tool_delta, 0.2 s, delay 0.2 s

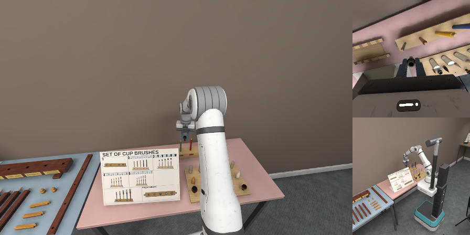R 57 608 662, 0 100 -1, 100 0 -10, 21. Base. Camera 819, 0 56 83, 100 0 0

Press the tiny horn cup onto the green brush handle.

R520474508500500499480 B500500500
